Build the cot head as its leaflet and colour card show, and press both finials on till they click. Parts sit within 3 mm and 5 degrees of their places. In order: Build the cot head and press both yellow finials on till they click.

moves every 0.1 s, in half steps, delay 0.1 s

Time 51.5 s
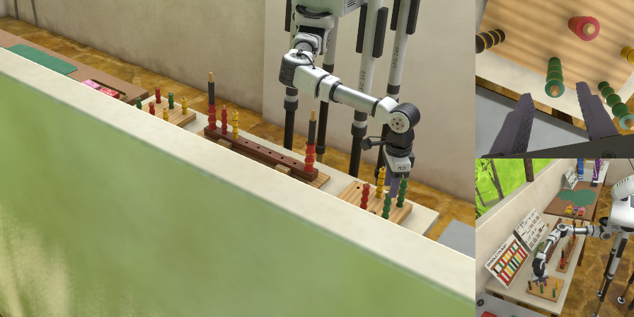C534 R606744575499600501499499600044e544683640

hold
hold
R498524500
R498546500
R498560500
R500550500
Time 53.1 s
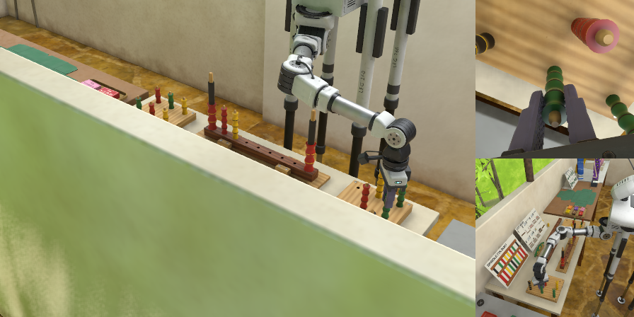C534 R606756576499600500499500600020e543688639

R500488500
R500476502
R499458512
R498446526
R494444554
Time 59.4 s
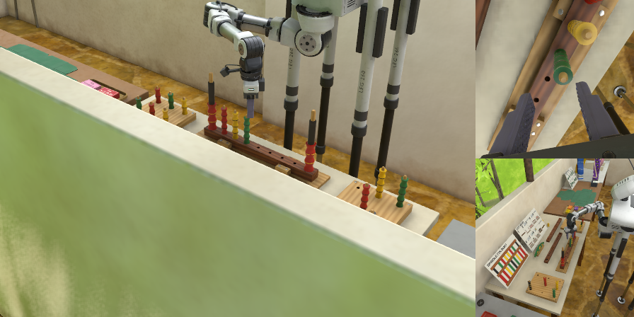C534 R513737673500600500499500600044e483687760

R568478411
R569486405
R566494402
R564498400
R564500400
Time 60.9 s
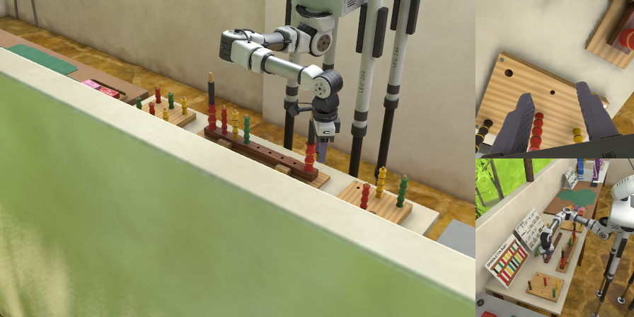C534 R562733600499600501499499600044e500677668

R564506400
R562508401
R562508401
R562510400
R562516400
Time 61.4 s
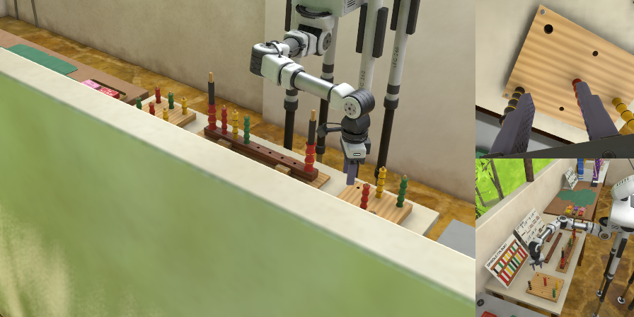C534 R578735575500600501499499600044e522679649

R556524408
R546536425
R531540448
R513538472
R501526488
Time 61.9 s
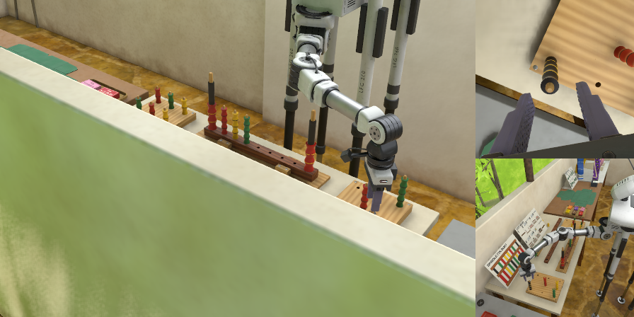C534 R591742557499600501499499600044e551685638

hold
R498504500
hold
hold
R498524500
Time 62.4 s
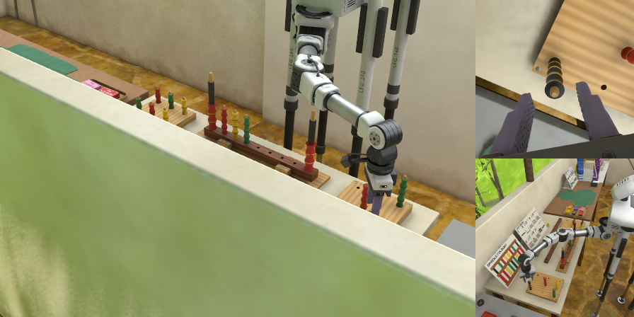C534 R590745556499600501499499600044e552687637

R500548500
R500560500
R500550500
R500530500
R500512500
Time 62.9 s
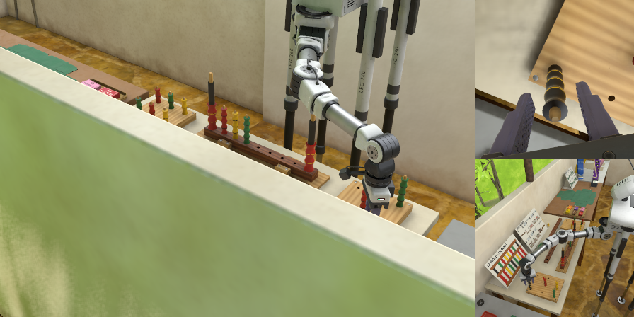C534 R590755556499600501499499600044e552692637

hold
R500500500500500500460
R500500500500500500460
R500500500500500500460
R500500500500500500464
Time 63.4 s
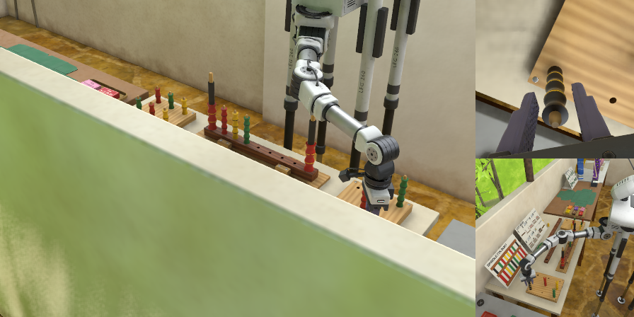C534 R590756556499600501499499600028e552692637

hold
hold
R500498500
R500488500
R498476501
R494458509
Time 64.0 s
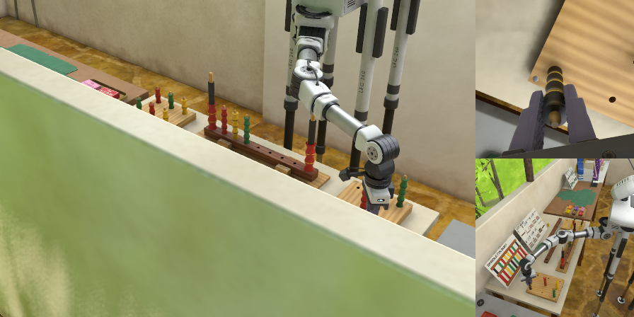C534 R590755556499600501499499600020e552692637

R487446522
R471446545
R453456569
R441466585
R439472593
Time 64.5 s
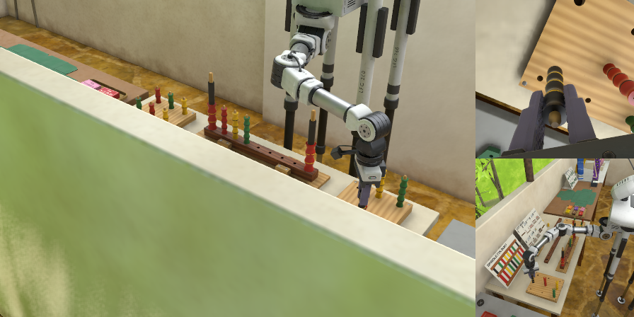C534 R583743567499600500499500600020e538685641

R439478597
R436482598
R436484598
R437486596
R437486596
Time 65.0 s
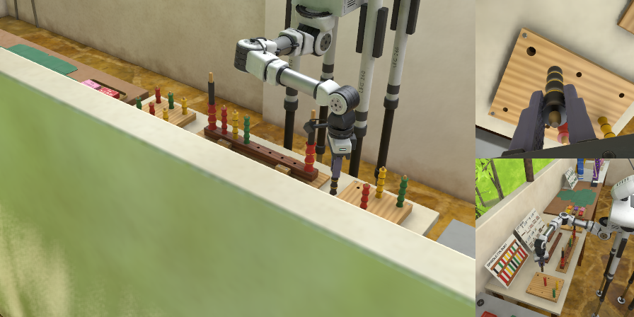C534 R568738591499600500499500600020e511679657

R437486596
R436486598
R438488599e434500591
R438490599e439502597
R439490597
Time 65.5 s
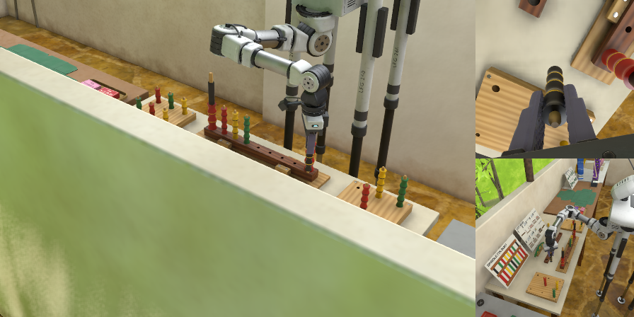C534 R552734615499600500499500600020e492676678

R437492596
R436492598
R438492599
R438494599
R438496599
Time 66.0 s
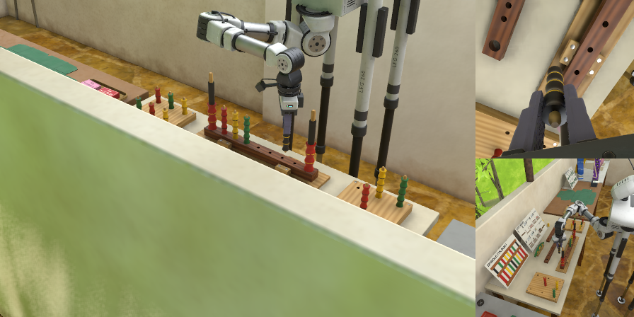C534 R537732639499600500499500600020e480676706

R438498599
R440502597
R443508594
R451522577
R462532559
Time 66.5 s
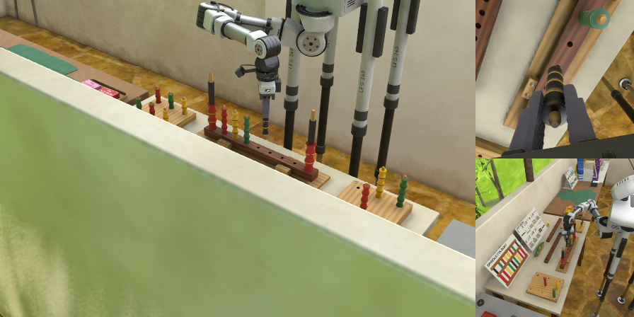C534 R522733664500600500499500600020e478680739

R478534532
R492528515
R500518502
hold
hold
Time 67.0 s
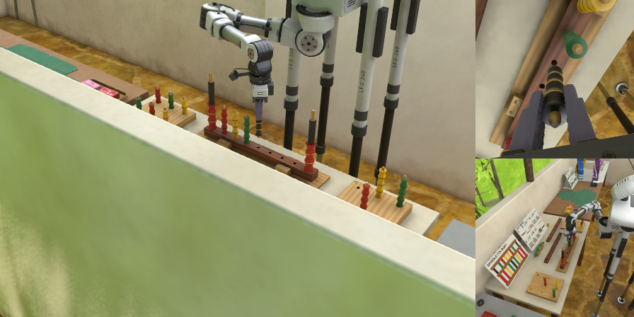C534 R518740670500600500499500600020e480685751

hold
R500520500
R500538500
R500546500
R500538498
R500530498
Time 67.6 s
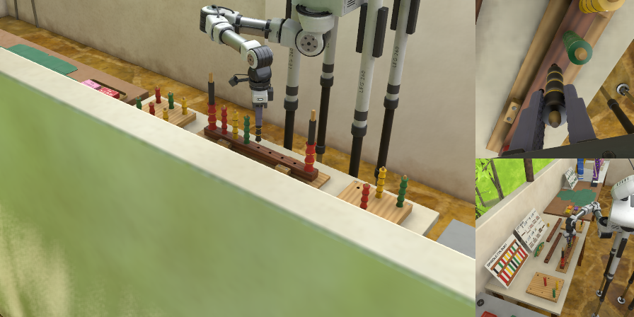C534 R518746670500600501499499600020e480688751

R500522500
R500518502
R500516500
R500510500
R500504500
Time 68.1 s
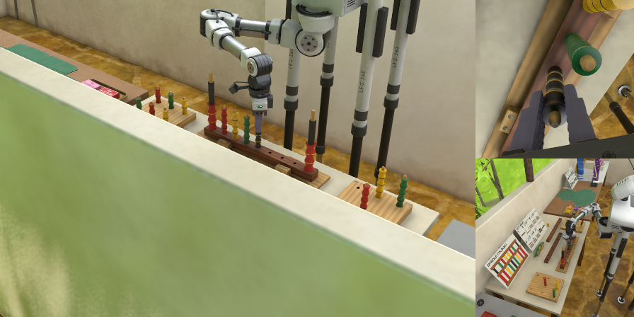C534 R518752669500600500499500600020e480691751

hold
hold
R500500500500500500524
hold
hold
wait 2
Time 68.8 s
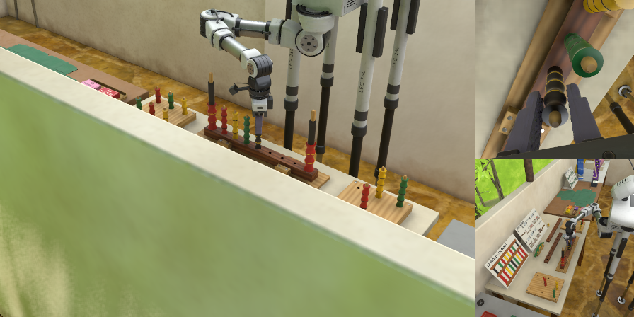C534 R518752669500600500499500600033e480691751

hold
R500494500
R500484500
R502464499
R504444499
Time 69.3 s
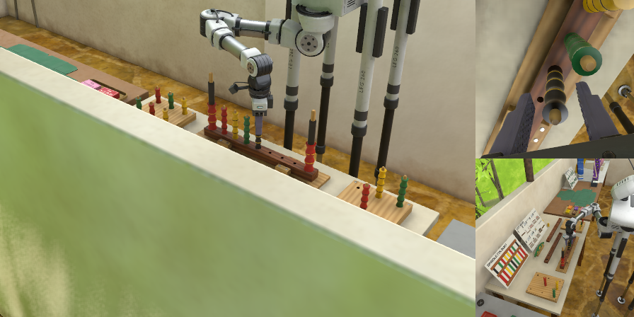C534 R518751669500600500499500600044e480690751

R518432492
R541434483
R568444473
R589454469
R604464469
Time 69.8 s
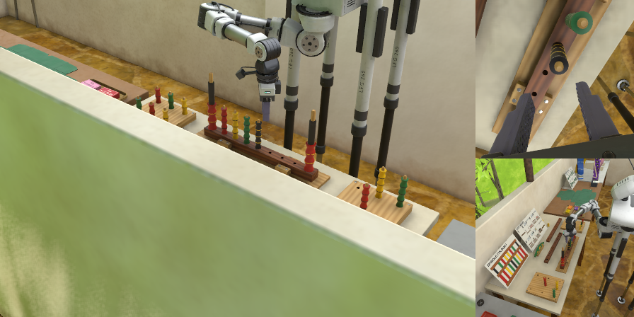C534 R526736666499600500499500600044e479681743

R610472470
R610478468
R609482464
R608488457
R606492451e546474363
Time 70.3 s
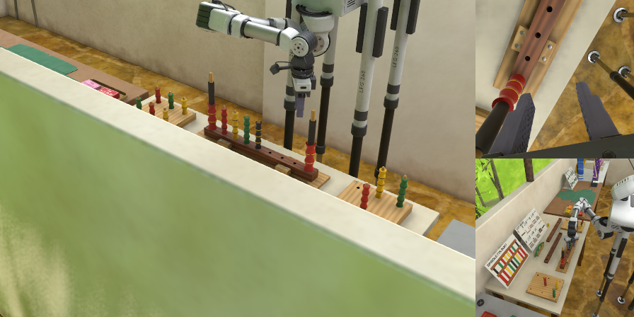C534 R553729658499600500499500600044e481670712

R602498442
R595502434
R589506426
R586508421
R583510417
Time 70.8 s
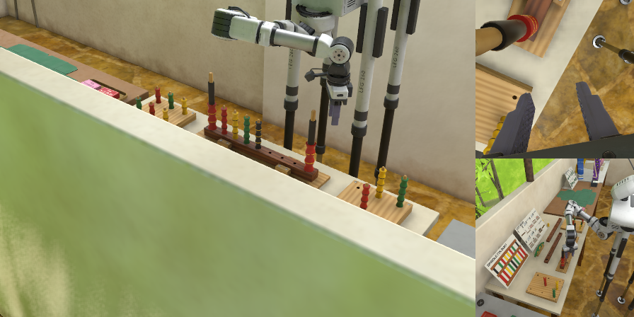C534 R578728643499600501499499600044e496664679

R579512416
R578514413
R578514413
R576514411
R576516411
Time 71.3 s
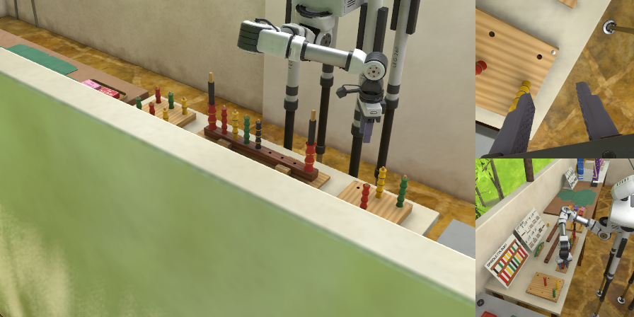C534 R598731622499600501499499600044e516665657

R574522412
R574526412
R566532421
R555542433
R536546453
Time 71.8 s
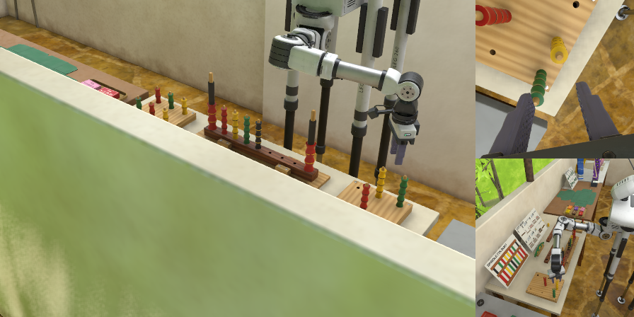C534 R617737601499600501499499600044e538672643

R516540475
R502526490
hold
hold
hold
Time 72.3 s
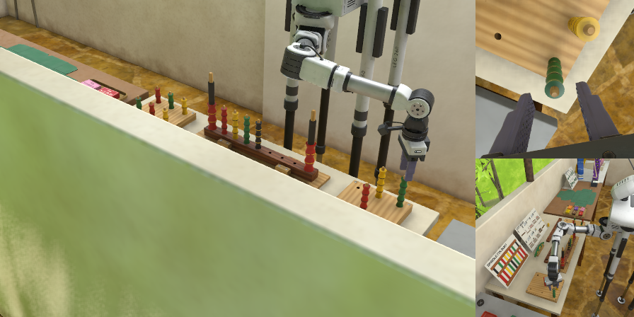C534 R622745595499600501499499600044e545677640

R498524500
R498548500
R498560500500498500500
R500550500
R500532500
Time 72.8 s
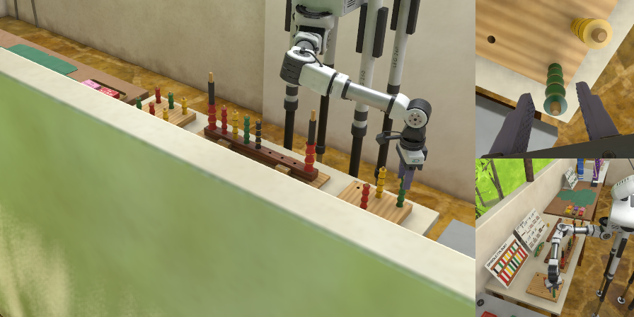C534 R622753595499600500498500600044e545680640

hold
hold
R500498500500500500460
R500498500500500500460
R500500500500500500460
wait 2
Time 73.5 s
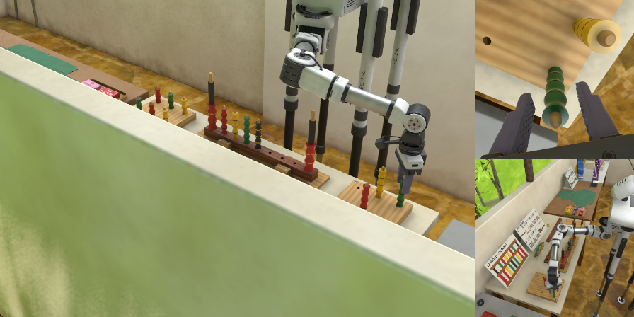C534 R622756595499600500498500600044e545682639

R500500500500500500469
hold
hold
R500498500
R500488500
R500476502
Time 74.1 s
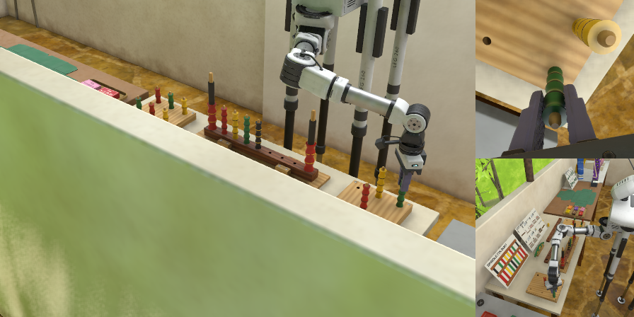C534 R622756595499600500498500600020e545682639

R500458510
R498446526
R490444553
R481452580
R464462592
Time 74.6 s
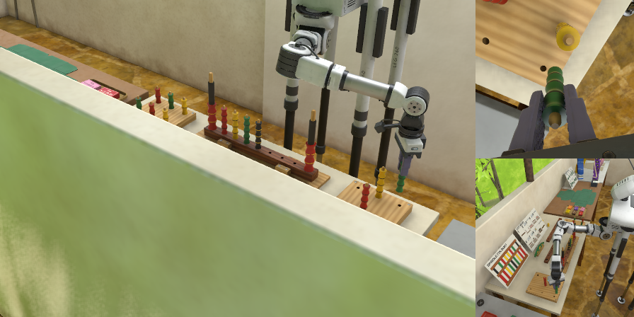C534 R621745602499600500498500600020e542676641

R447470594
R430476588
R421478584
R414480577
R411480574
